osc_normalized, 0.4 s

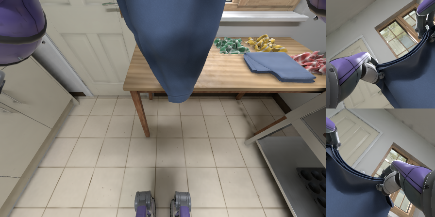R 562 -91 1229, 82 5 -57, 57 5 82, 0, tips 17 43 122, 23 59 126, 5 57 125, -12 52 122. L 563 98 1212, 82 -7 -57, -57 5 -82, 0, tips 21 -53 120, 21 -69 125, 4 -51 125, -13 -56 122. Base. Head 0 54. Camera 182 0 1216, 58 0 -81, 0 -100 0

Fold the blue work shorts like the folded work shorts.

[0.004, -0.002, 0.023, 0.000, 0.000, 0.000, 1.00, 0.000, 0.000, 0.000, 0.000, 0.000, 0.000, 0.000, 0.000, 0.000, 0.000, 0.000, 0.000, 0.000, 0.000, 0.016, 0.000, -0.005, 0.002, 1.00, 0.000, 0.000, 0.000, 0.000, 0.000, 0.000, -0.001, 0.008, -0.003, 0.000, 0.000, 0.000, 0.000, 0.000, 0.000, 0.000, 0.000]
